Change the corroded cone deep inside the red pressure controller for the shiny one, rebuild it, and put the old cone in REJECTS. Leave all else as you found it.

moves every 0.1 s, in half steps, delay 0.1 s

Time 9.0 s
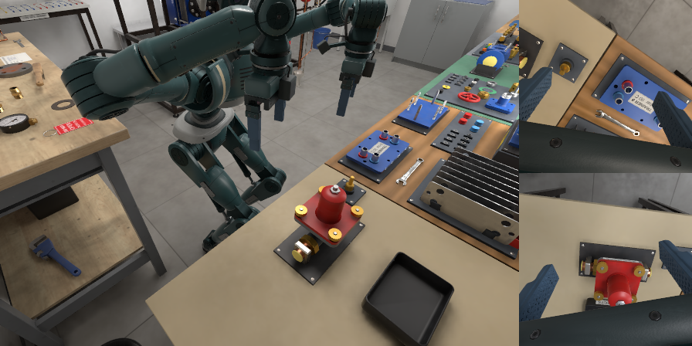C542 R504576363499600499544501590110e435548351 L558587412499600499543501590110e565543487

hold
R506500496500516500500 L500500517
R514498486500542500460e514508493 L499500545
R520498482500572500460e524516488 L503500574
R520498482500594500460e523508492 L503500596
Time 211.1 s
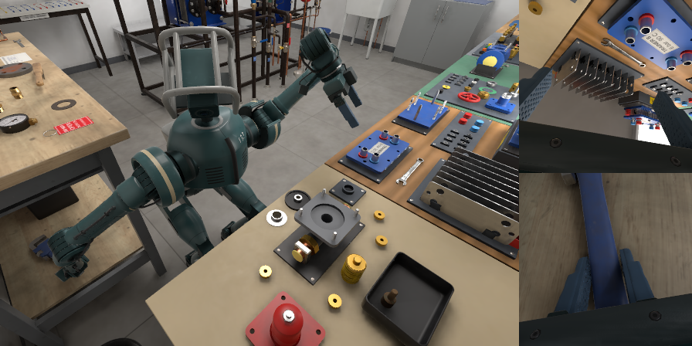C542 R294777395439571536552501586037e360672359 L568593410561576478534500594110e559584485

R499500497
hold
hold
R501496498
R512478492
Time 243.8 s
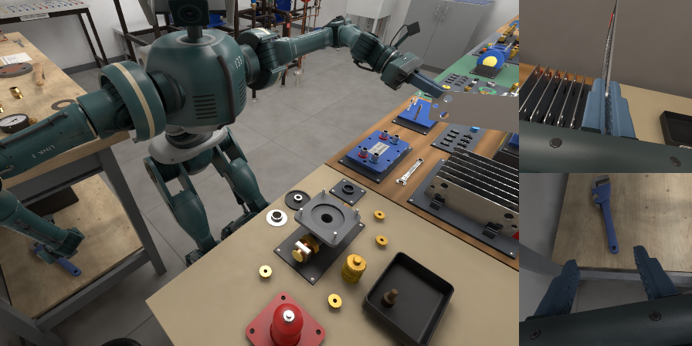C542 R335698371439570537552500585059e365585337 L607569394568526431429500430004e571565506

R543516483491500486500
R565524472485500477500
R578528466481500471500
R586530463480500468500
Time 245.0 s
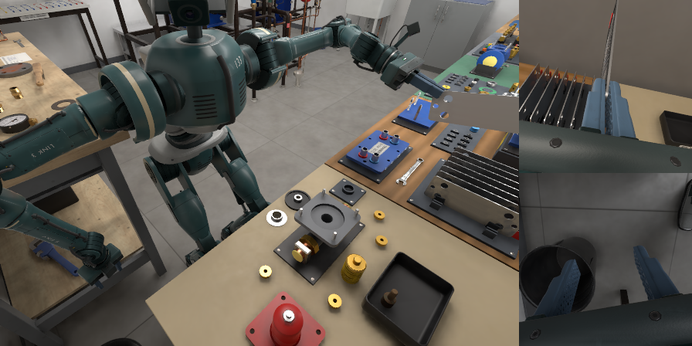C542 R382712351489599507552500586059e366586336 L607570394568526431429500430004e571565506

R549514479488502482500
R526508489494500489500
hold
R500500500
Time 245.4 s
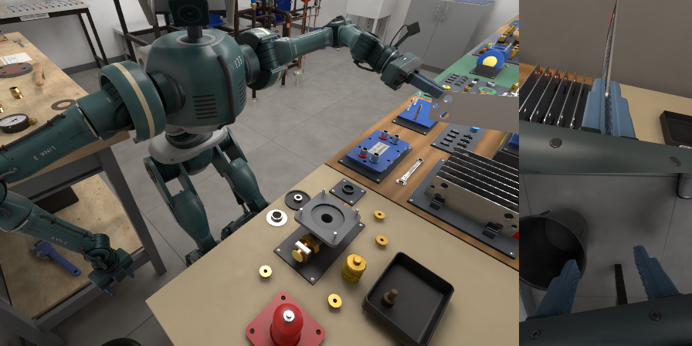C542 R391715347500600500552500585059e366590337 L607570394568526431429500430004e571565506

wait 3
R500500500
B500503500
B500506500
B499509500
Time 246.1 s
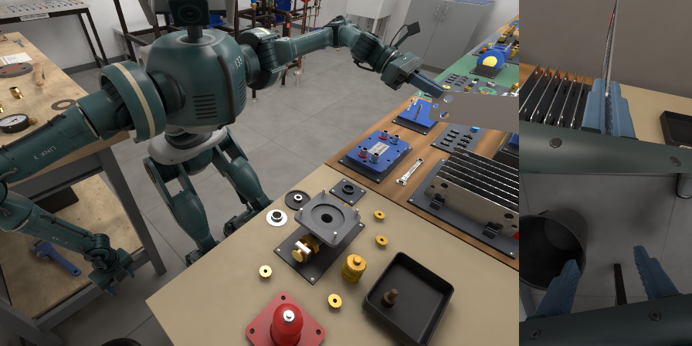C542 R391715348501600500552500585059e366589337 L607569394568526431429500430004e571565506

B499512500
B499515500
B499519499
B498521499
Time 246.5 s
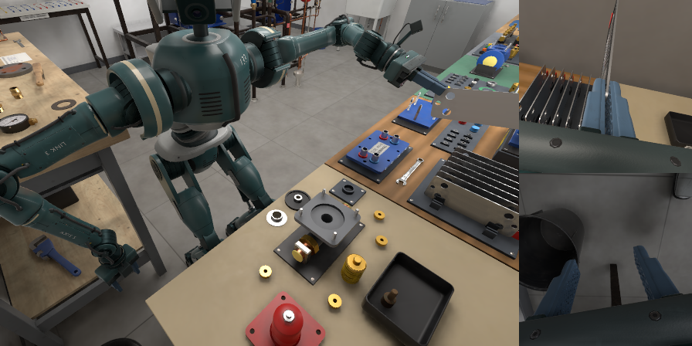C542 R396715353500600500552500585059e371589343 L612570399568526431429500430004e576565511

B498524500
B498526500
B498529500
B497530499
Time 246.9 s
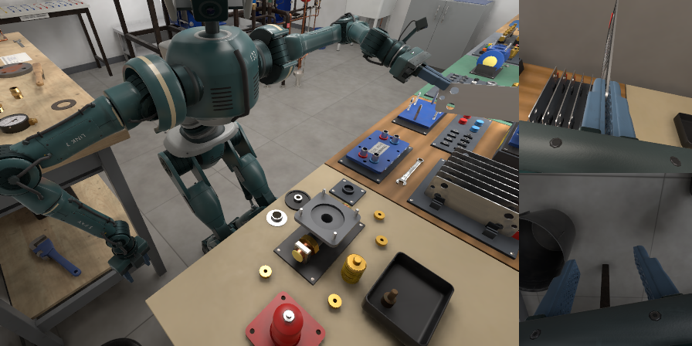C542 R401715360500600500552500585059e376589349 L618570406568526431429500430004e581565517

B497533499
B497534499
B498536500
B497538500
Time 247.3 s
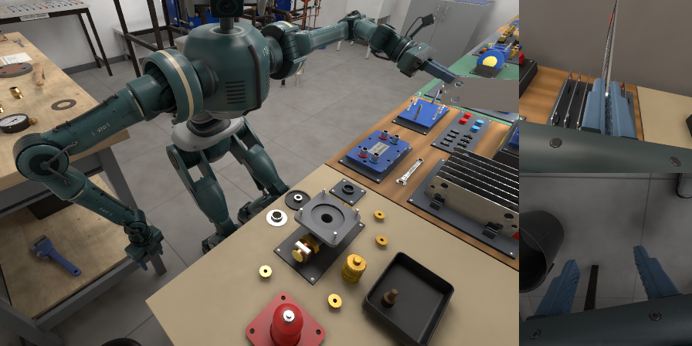C542 R410715370500600500552500585059e384590359 L627570416568526431429500430004e590565527

B497539500
B497540499
B497541499
B497541499
